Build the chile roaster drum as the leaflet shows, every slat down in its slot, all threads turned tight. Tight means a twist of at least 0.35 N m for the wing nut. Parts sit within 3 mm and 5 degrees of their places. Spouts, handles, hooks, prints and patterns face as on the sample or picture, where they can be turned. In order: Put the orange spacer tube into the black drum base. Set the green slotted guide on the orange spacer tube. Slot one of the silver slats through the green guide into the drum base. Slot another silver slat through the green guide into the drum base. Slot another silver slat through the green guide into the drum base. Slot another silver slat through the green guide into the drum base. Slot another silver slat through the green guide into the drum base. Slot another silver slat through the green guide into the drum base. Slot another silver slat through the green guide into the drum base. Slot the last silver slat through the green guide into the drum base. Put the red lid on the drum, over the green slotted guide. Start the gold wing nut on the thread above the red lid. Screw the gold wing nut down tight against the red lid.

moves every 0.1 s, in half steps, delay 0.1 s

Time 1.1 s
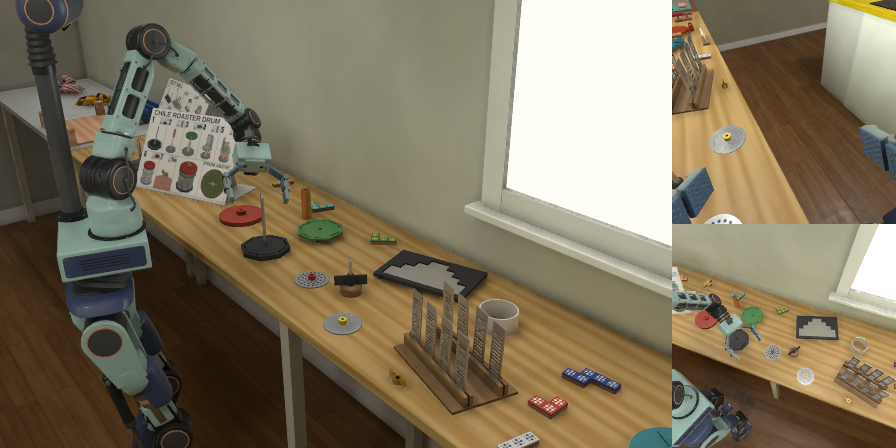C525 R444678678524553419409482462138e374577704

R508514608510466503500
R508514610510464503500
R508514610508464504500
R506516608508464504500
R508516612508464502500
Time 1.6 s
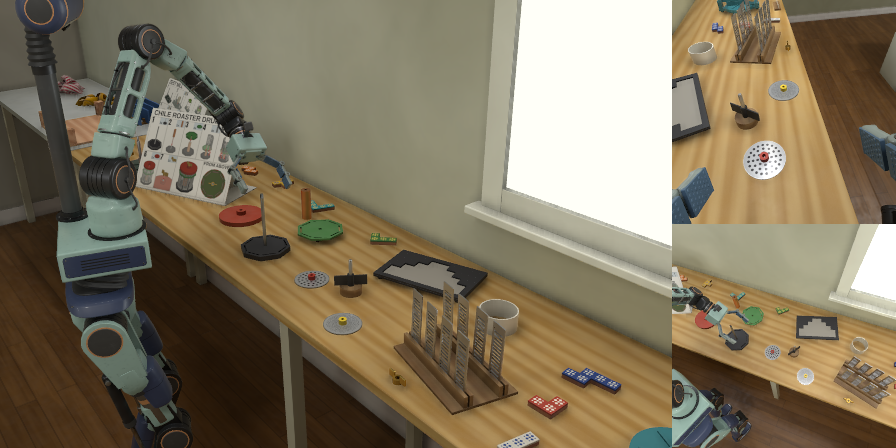C525 R446681705545559433426483435138e370578707

R508516608508466502500
R508516610510464503500e485508519
R508518610510464503500
R506518608510464501500
R508520610510464501500
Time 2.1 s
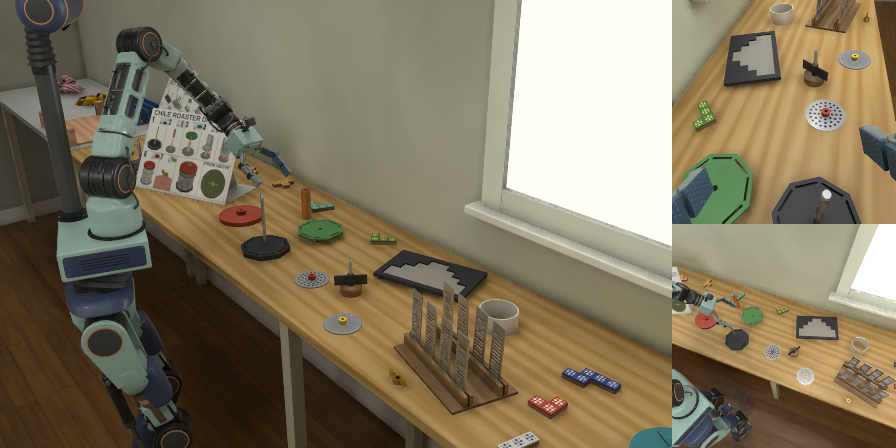C525 R448686736562565456452488413138e367581713

R506522610508464504500
R506524610508464504500
R508526608510464501500
R508530606510464501500
R506536604508464504500
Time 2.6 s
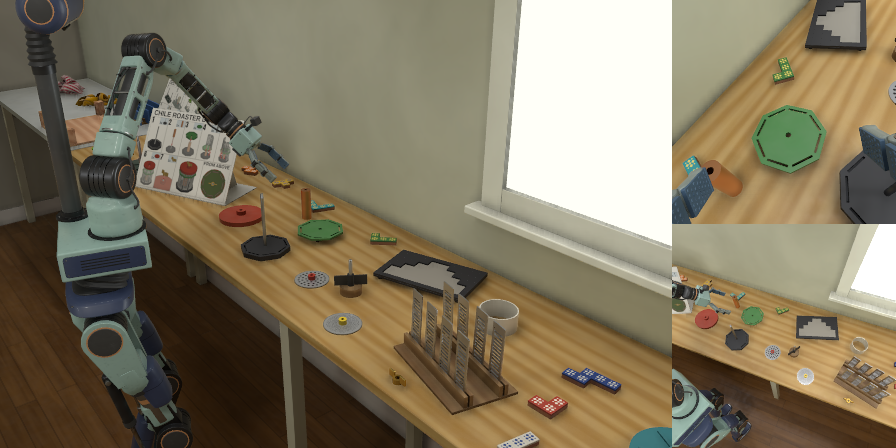C525 R451694769571569487486495401138e368587720

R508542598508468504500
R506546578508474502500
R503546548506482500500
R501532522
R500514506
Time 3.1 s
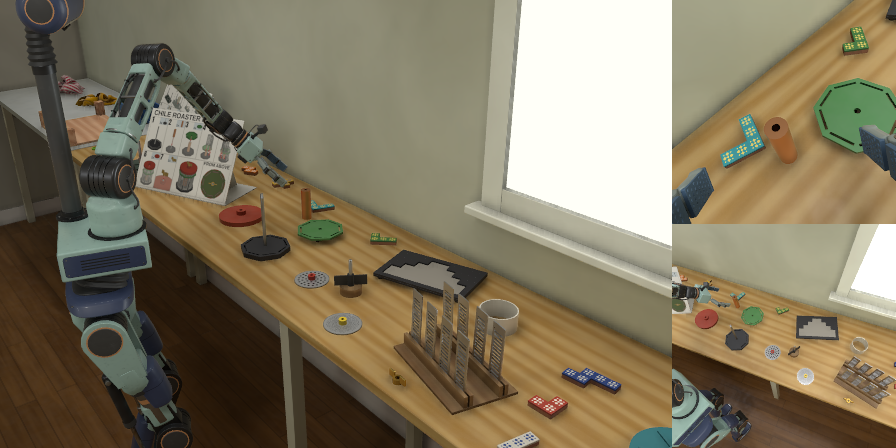C525 R452705786571571504506499400138e371594727

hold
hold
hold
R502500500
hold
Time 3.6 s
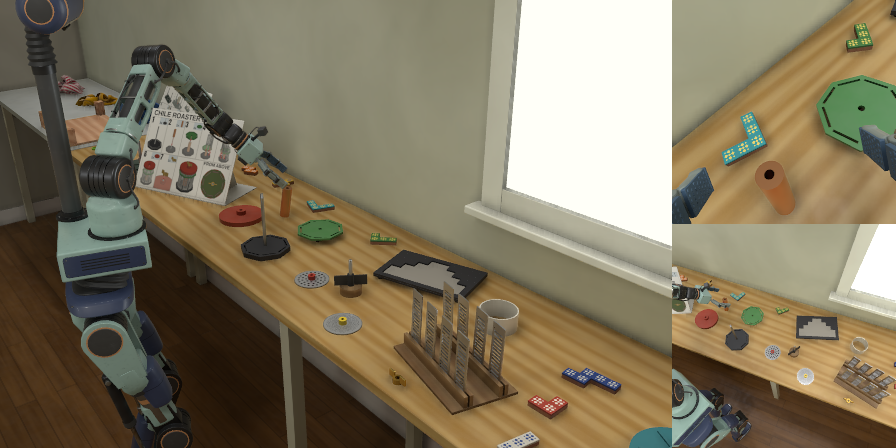C525 R452705786571571504506500400138e371595728

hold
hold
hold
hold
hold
